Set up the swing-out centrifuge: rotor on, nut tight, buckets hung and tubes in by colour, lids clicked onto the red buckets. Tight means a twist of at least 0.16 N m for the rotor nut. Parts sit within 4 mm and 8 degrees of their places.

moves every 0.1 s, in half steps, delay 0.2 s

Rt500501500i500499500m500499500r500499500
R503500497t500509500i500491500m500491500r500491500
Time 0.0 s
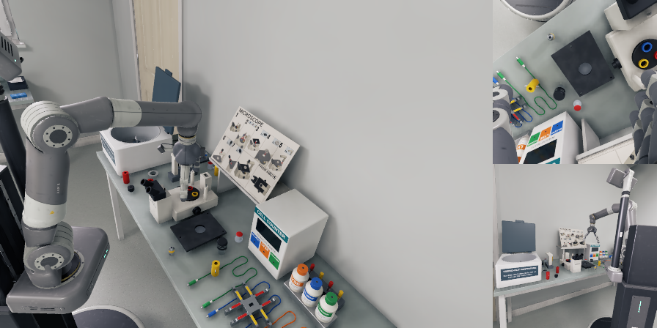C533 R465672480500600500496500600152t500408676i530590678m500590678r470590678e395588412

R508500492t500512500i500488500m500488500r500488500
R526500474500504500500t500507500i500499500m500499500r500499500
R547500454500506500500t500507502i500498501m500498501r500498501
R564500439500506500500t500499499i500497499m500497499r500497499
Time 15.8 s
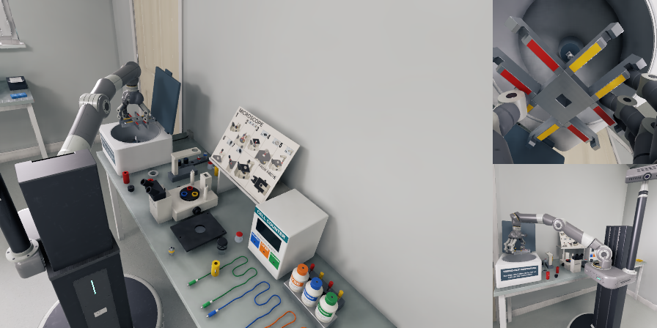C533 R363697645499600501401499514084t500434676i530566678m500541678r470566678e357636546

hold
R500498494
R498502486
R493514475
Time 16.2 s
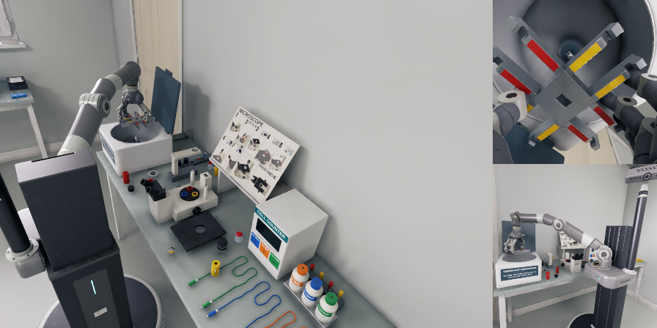C533 R363697644499600501401499514084t500434676i530566678m500541678r470566678e357635545

R490532465
R492550471
R495558481
R496556493
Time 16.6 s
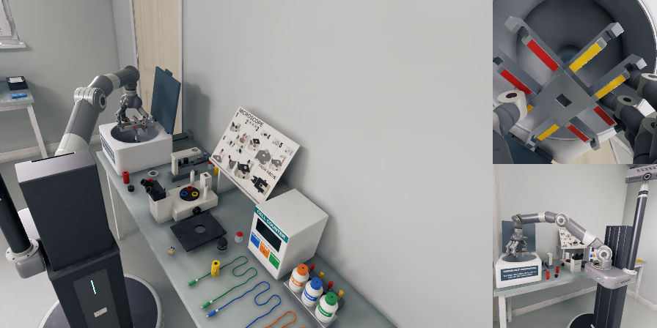C533 R361705639499600501401499514084t500434676i530566678m500541678r470566678e356627540

R499546496
R499534498
R502526499499500498500
R500522500
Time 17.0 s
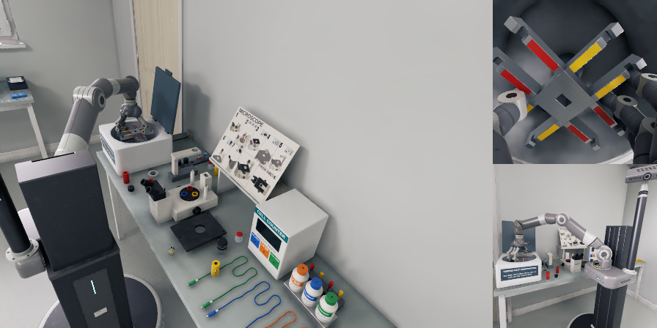C533 R361716638499600501401499514084t500434676i530566678m500541678r470566678e355627540

R499522498
R499518498
R500514500
R500508500
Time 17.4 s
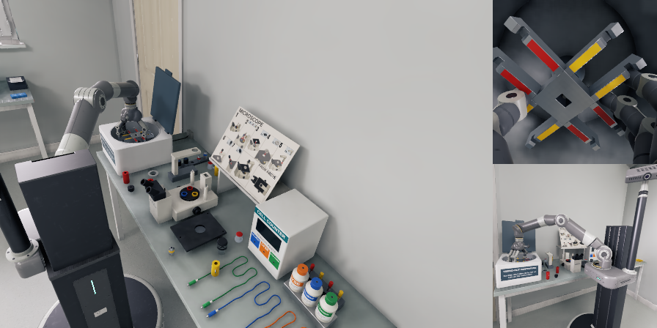C533 R361722638500600500401500514084t500434676i530566678m500541678r470566678e355629542

hold
R499498498
hold
hold
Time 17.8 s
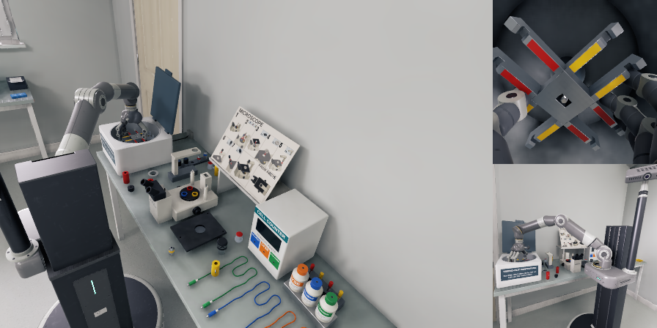C533 R361723638500600500401500514084t500434676i530566678m500541678r470566678e355629542

hold
R500498500
R500502500
R502510499
R501514498
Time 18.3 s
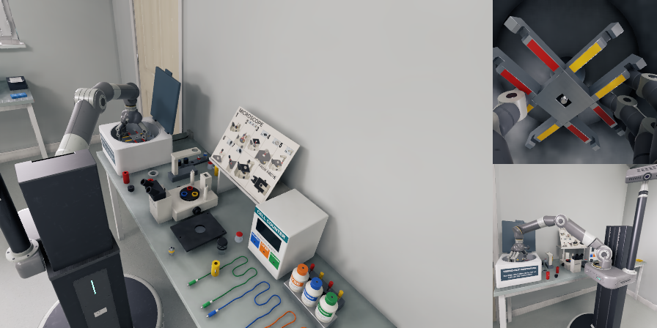C533 R361725638500600500401500514084t500434676i530566678m500541678r470566678e355630542

R499512498
R500506500
hold
hold
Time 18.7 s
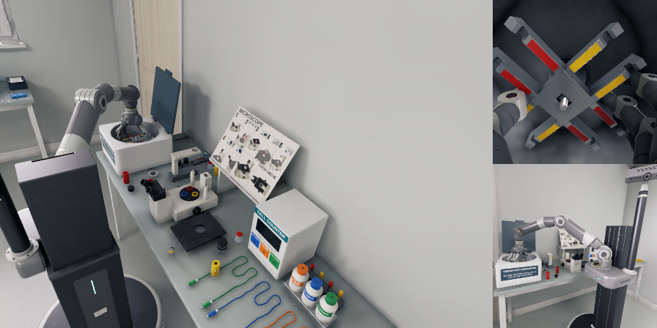C533 R361727638500600500401500514084t500434676i530566678m500541678r470566678e355631543

R500502500t500516501i500487501r500487501
Rt500500501i500500501r500500501
Rt500498500i500501500m500502500r500501500
Rt500498500i500502500m500503500r500502500
Rt500497500i500503500m500505500r500503500
Rt500494499i500507500m500513500r500507500
Rt500487499i500512500m500526500r500511500
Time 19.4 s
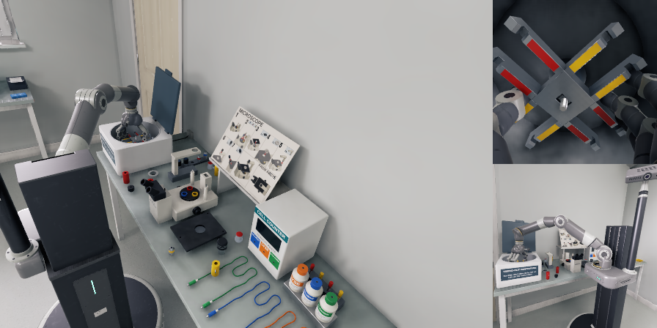C533 R361727638500600500401500514092t500430676i530570678m500545678r470571678e355631543

Rt500492499m500527500r500510500
Rt500497500i500503500m500519500r500503500
Ri500497500r500497500
Rt500501500i500495500r500494500
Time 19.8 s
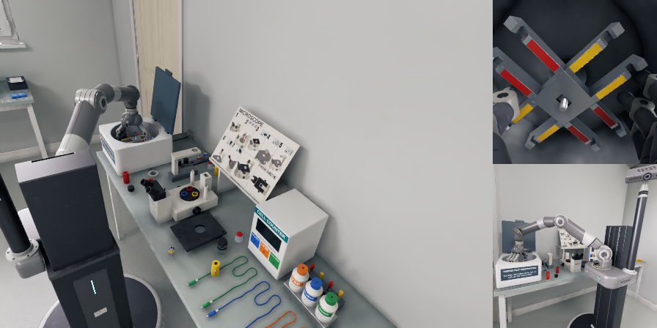C533 R361728638500600500401500514127t500422676i530580678m500572678r470581678e355631543

Ri500496500
R499496498
R499492498
R500480500
R500464500
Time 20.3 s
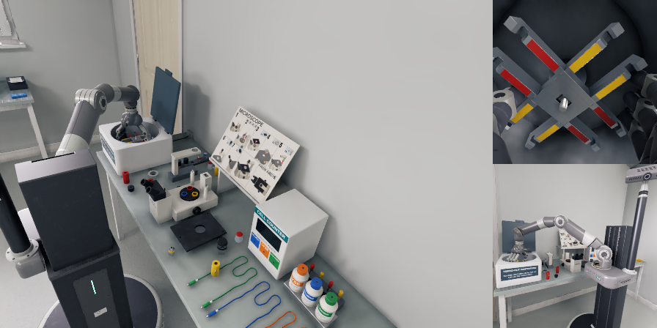C533 R361727638500600500401500514128t500423676i530575678m500574678r470575678e355630542

R501444498t500508500i500492500m500492500r500491500
R500428494t500511500i500488500m500488500r500488500
R503422482500498500500t500511500i500488500m500488500r500488500
R509430464t500508500i500488500m500488500r500488500
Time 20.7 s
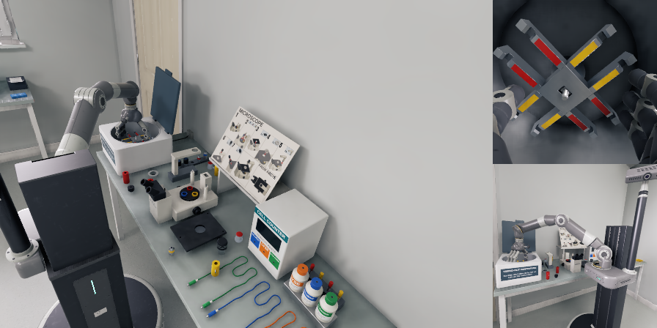C533 R361715637500600501401500514116t500428676i530568678m500567678r470568678e355627540

R512446445498498501500t500506500i500488500m500488500r500488500
R514464430498496501500t500506500i500488500m500488500r500488500
R515482421t500508500i500488500m500488500r500488500
R518492416498496501500t500509500i500488500m500488500r500488500
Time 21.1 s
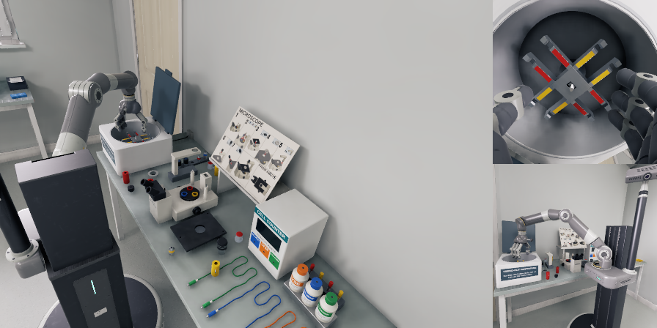C533 R363703626500600501401500511094t500436676i530554678m500553678r470553678e356614529

R518498416498496501500t500510500i500488500m500488500r500488500
R519500418498496501500t500510500i500488500m500488500r500488500
R516500417498496499500t500512500i500495500m500495500r500495500
R516500417499496498500t500512500i500495500m500495500r500495500
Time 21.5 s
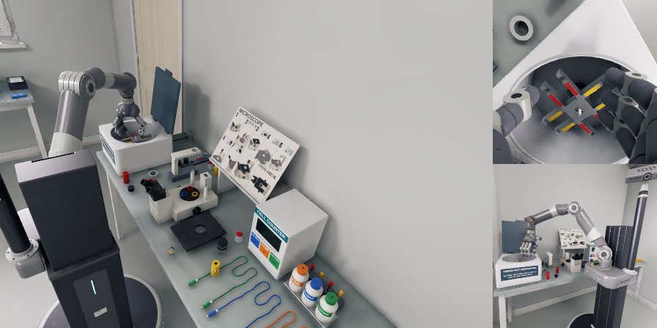C533 R367702610499600501400499509072t500445676i530541678m500541678r470541678e357602514

R516500417500496500500t500512500i500496500r500497500
R518498416498496501500t500507500i500499500m500499500r500499500
R519500418498496499500t500506499i500495499m500495499r500495499
R517500419498496499500t500503500i500499500m500499500r500499500
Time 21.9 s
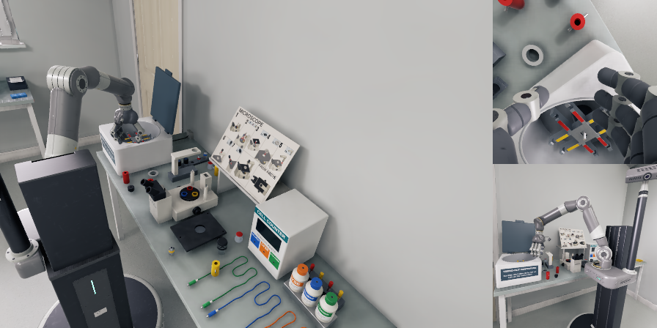C533 R371702589500600501400500505053t500459676i530535678m500535678r470535678e358594499

R516506417498496501500t500504500i500498500m500498500r500498500
R518518416498496501500t500513497i500494499m500494499r500494499
R519536418498496499500t500502500i500499500m500499500r500499500
R517552420498494499500i500502500m500502500r500502500
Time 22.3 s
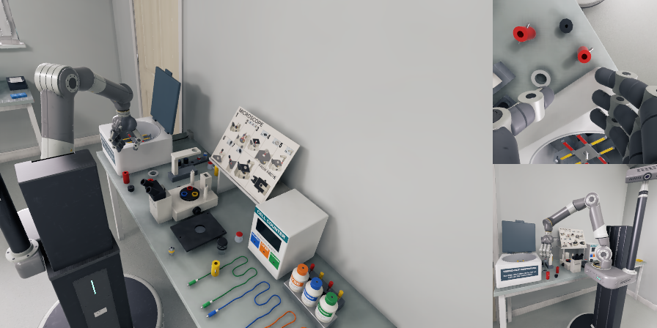C533 R375704571500600501400500502044t500464675i530532678m500531678r470532678e358589485

R515564427
R512572439498498501500t500498501
R509576458500498500500
R506576478
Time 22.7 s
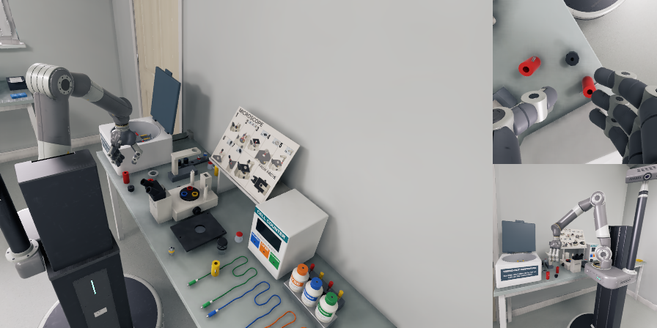C533 R378716556500600500400500499045t500465675i530533678m500533678r470533678e359588480

R501574489
R499574496
R500568500
R500556500
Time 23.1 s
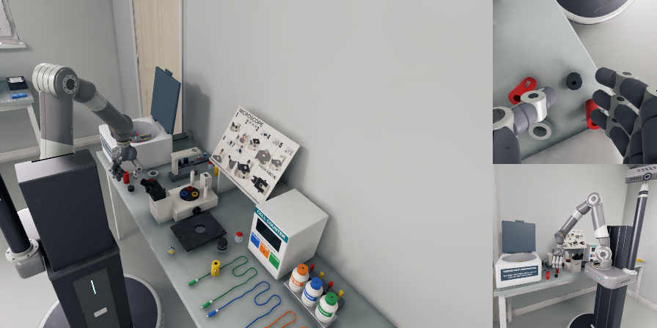C533 R379733552500600500400500498046t500464676i530533678m500533678r470533678e360590490

R500538500500500500500
R499520498
R500508500
hold
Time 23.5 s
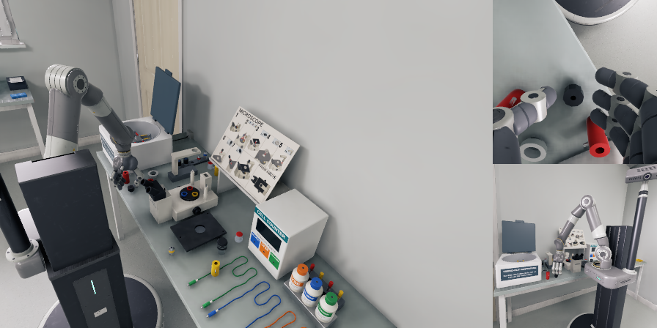C533 R379744552500600500400500498046t500464676i530533678m500533678r470533678e362593498

hold
hold
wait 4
R500500506500492500500
R501502512500480500500
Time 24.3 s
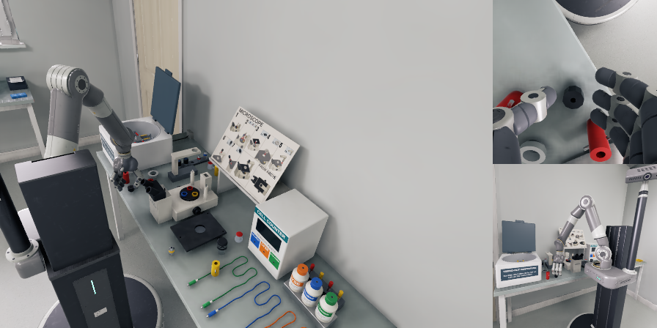C533 R379744552500600500400500498046t500464676i530533678m500533678r470533678e362594498

R501506518500464500500
R501512525501454502500
R502526520501462502500
R501538512500478500500
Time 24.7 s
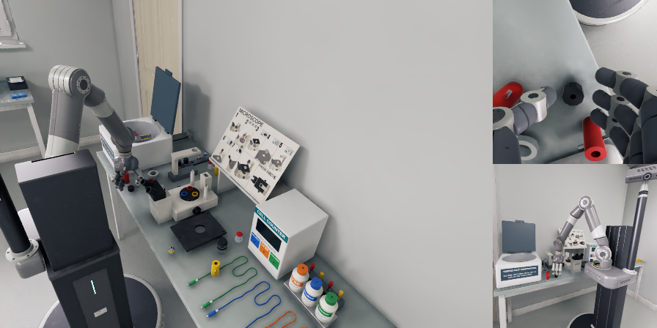C533 R379746556500600500404500474046t500464676i530533678m500533678r470533678e364595502

R500532506502490499500
R500518500t500504500i500496500m500496500r500497500
R501508498t500511500i500489500m500489500r500489500
R500502500t500503499i500499500m500499500r500499500
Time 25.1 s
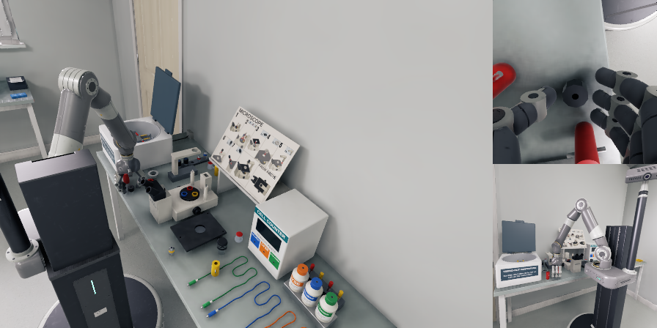C533 R379752557500600500407500463046t500464676i530533678m500533678r470533678e366598507

Rt500502500i500498500m500499500r500499500
Rt500505500i500496500m500496500r500496500
Rt500504500i500495500m500495500r500496500
Rt500504500i500495500r500496500
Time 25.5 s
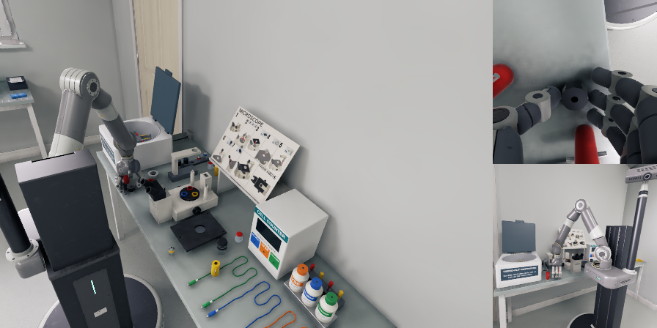C533 R379752557500600500407500464034t500470676i530527678m500528678r470528678e366598508

Rt500501500i500501500m500499500r500501500
Rt500504499i500499500m500498499r500499500
Rt500508497i500498499m500495498r500497499
Rt500509497i500496499
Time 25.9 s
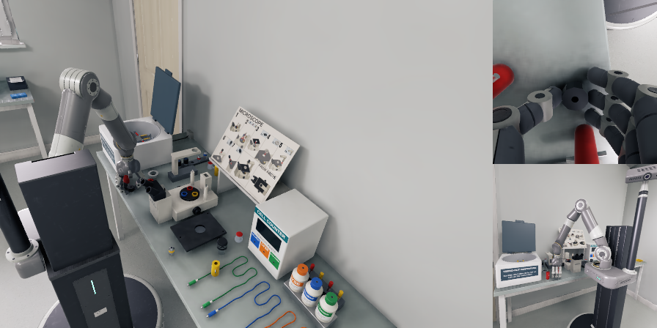C533 R379752557500600500407500464030t500473676i530524678m500526678r470525678e366598508

Rt500509497i500496499m500493498r500496499
Rt500507498m500492498
Rm500491498
Rm500490498
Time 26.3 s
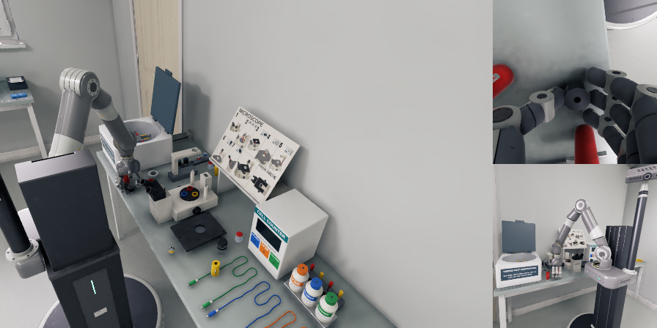C533 R379752557500600500407500464028t500476675i530520677m500527678r470521677e366598508

R500498500t500508498i500498500m500489498r500498500
R500492500t500512496i500496499m500487496r500496499
R500480500m500486496
R500452500t500511497i500497499
R500426500t500509498i500499500m500488497r500499500
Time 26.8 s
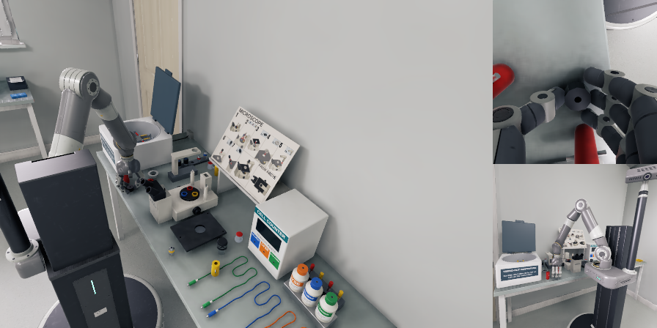C533 R379750557500600500407500464027t500477674i530517676m500528679r470518676e366597506

R498406509500498500500t500507498i500501500r500501500
R496398522498496501500t500505499m500489497r500502501
R491394550498490501500t500503499i500503501m500490497r500503501
R486394577498484501500t500502500i500503501m500491498r500503501
